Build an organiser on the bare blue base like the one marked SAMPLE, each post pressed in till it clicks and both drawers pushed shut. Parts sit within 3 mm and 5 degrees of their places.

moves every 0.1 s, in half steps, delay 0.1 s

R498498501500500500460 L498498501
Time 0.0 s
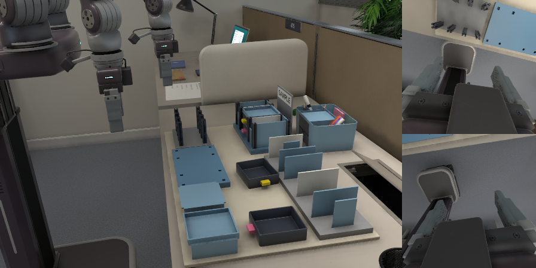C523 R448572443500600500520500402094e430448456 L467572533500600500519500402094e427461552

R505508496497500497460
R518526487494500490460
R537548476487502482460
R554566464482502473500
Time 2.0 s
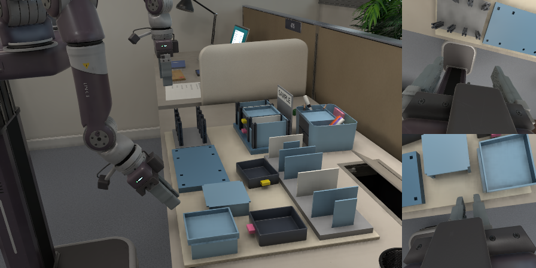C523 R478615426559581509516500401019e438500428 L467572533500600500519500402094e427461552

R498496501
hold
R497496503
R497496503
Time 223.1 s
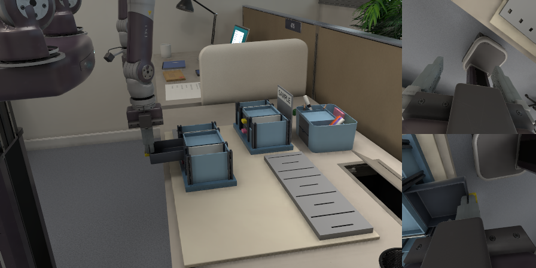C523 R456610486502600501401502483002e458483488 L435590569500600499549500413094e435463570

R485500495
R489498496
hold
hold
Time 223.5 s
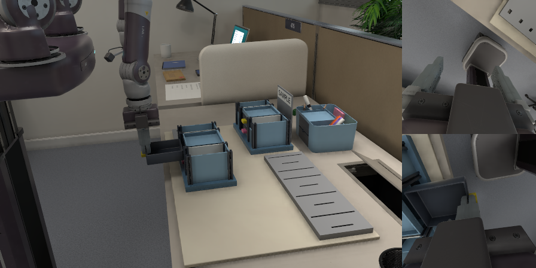C523 R454610485502600501401502483002e457483489 L435590569500600499549500413094e435463570

hold
R504500499
R510500502
R511498501
R510498499
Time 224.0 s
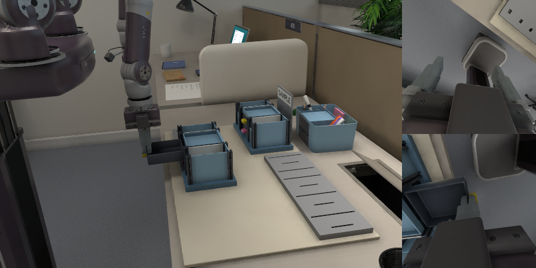C523 R455610486502600501401502483002e457483489 L435590569500600499549500413094e435463570

R507502499
R504504499500498500500
R508502501
R511498501
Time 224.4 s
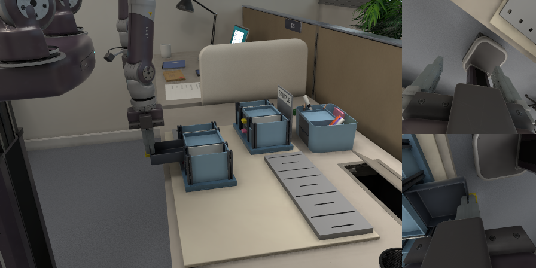C523 R457611486501600501401502483002e459484488 L435590569500600499549500413094e435463570

hold
hold
R503498500502502499500
hold
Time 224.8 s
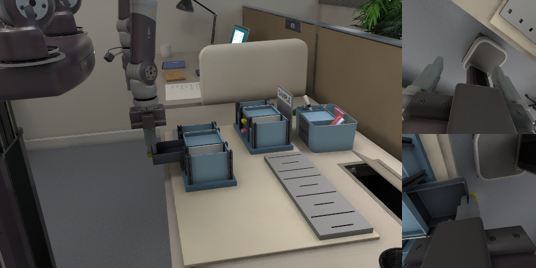C523 R458610486501600501402501482002e460484488 L435590569500600499549500413094e435463570

hold
R493498498
R482498494
R475498492
R479496494
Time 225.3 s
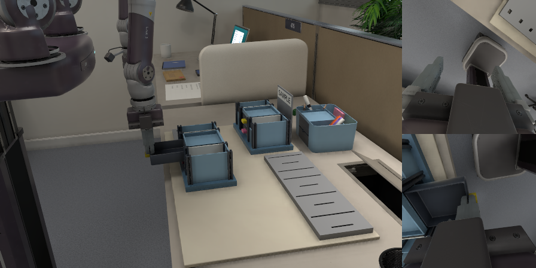C523 R456610486502600501401502483002e459484488 L435590569500600499549500413094e435463570

R486496496500502500500
hold
R499498498
hold
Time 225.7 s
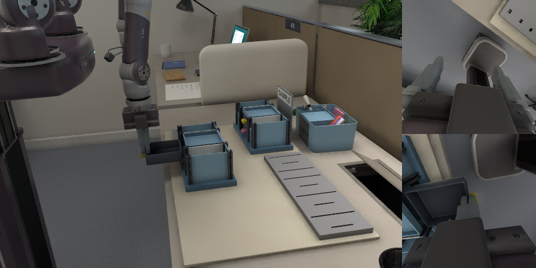C523 R454610485501600501401502484002e457483489 L435590569500600499549500413094e435463570

R500498497
R506498500
R511498501
R513498500
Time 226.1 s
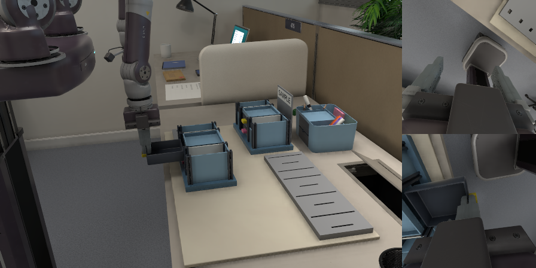C523 R455610485501600501401502484002e457483489 L435590569500600499549500413094e435463570

R510498499
R506502500
R504504499
R510502502
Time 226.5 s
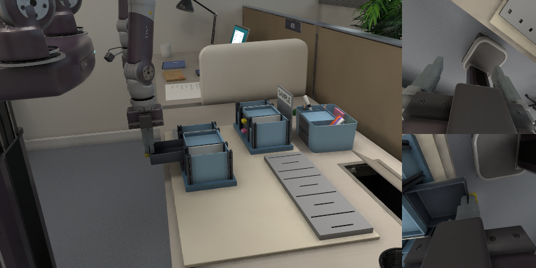C523 R457610485501600501401501483002e459483488 L435590569500600499549500413094e435463570

R515498503
R510498499
R503498497
hold
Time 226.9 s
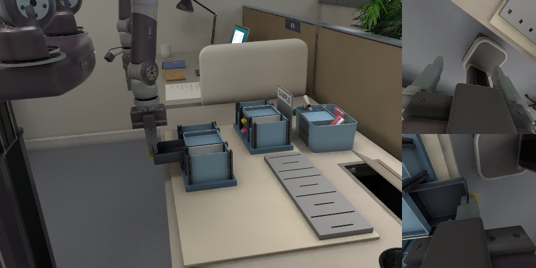C523 R459610486501600501401501484002e460484487 L435590569500600499549500413094e435463570

hold
R511498501
R527498503
R535498504
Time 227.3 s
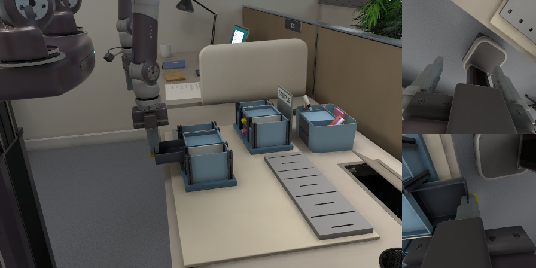C523 R461610486501600501401502484002e460483487 L435590569500600499549500413094e435463570

R539498506
R542498506
R542498506
R535498504
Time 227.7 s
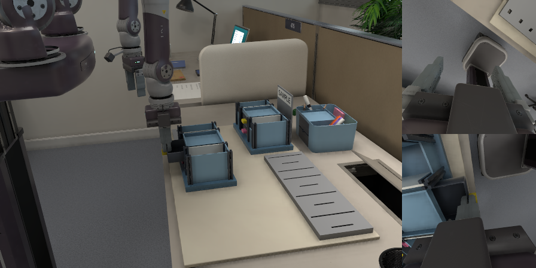C523 R470610488501600501401501484002e465483484 L435590569500600499549500413094e435463570

R530498504
R517498501
R504498499
hold
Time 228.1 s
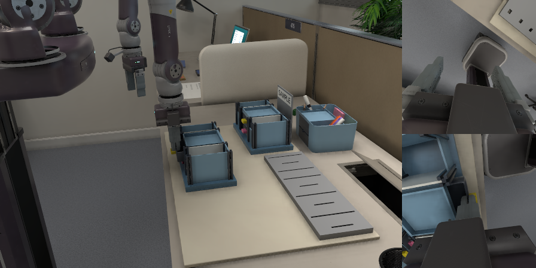C523 R475610489501600501401501484002e467484482 L435590569500600499549500413094e435463570

hold
hold
R499498498500500500512
hold
hold
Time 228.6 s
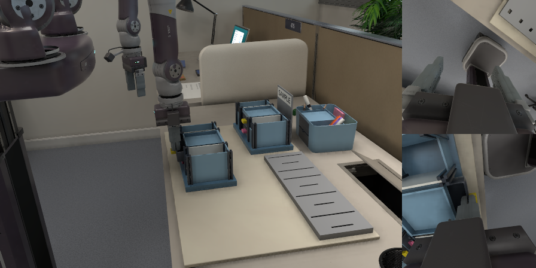C523 R475610489501600501401502484013e467484482 L435590569500600499549500413094e435463570

hold
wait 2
R499484498
R495472497
R476476494
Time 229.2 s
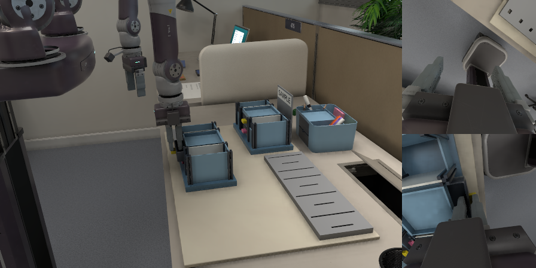C523 R475609489501600501401502484014e467483481 L435590569500600499549500413094e435463570

R461492491
R457506493498500501500
R462514493
R482526494
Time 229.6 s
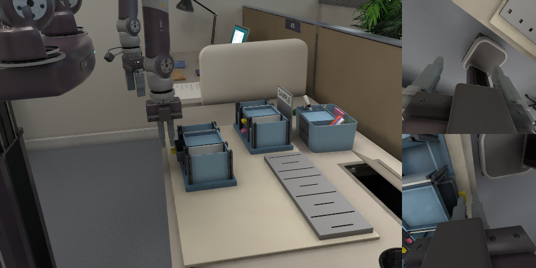C523 R469607488501600501401501484014e464480483 L435590569500600499549500413094e435463570

R502532499
R520522501
R530506504
R532498504
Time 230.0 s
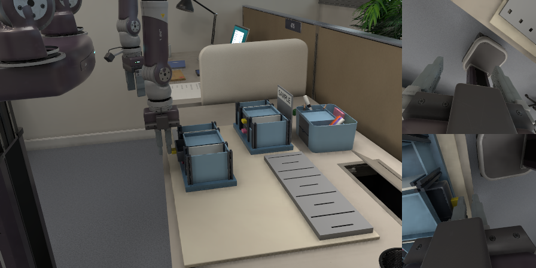C523 R468613488501600500401501484014e465486484 L435590569500600499549500413094e435463570

R528498502
R517498501
Re486504483
Re484502485
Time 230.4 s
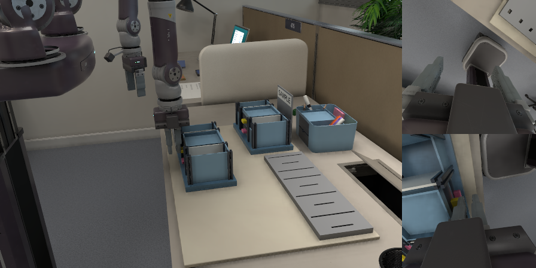C523 R474613489501600500401501484014e467486482 L435590569500600499549500413094e435463570

Re483504486
hold
hold
R488492495
R478480496
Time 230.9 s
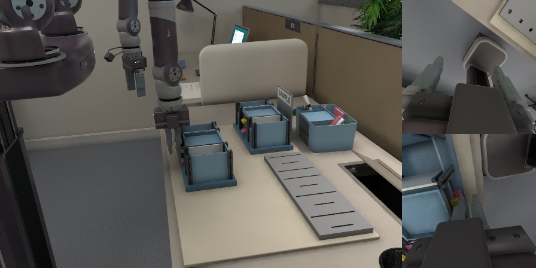C523 R474612489501600501401501484014e467486482 L435590569500600499549500413094e435463570

R478460496
R483444496
R479434494
R472432492500500500540
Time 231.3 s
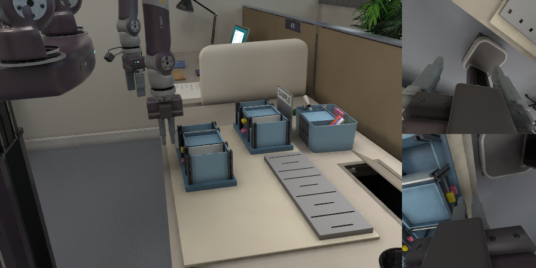C523 R470603488501600501401501484014e464478482 L435590569500600499549500413094e435463570

R474442494500500500540
R480462496498500501540
R490480498498500501540
hold
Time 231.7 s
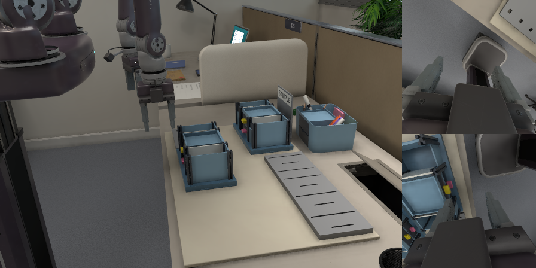C523 R465593487501600501401501484077e459467480 L435590569500600499549500413094e435463570

hold
hold
R497498497
hold
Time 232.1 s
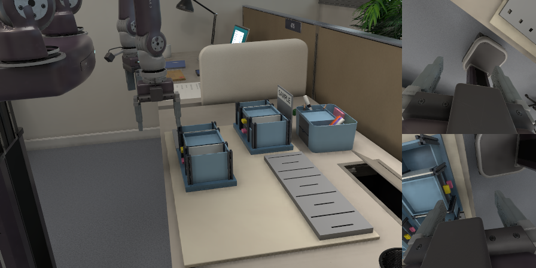C523 R465592487501600500401501484094e459466481 L435590569500600499549500413094e435463570

hold
hold
hold
hold
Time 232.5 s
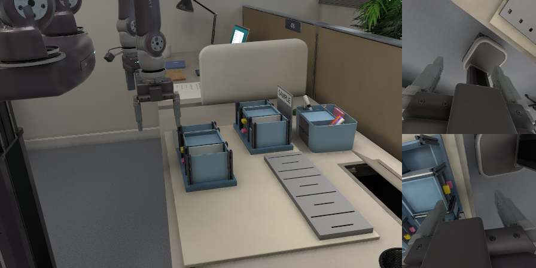C523 R465592487501600500401501484094e459466481 L435590569500600499549500413094e435463570

hold
hold
hold
hold
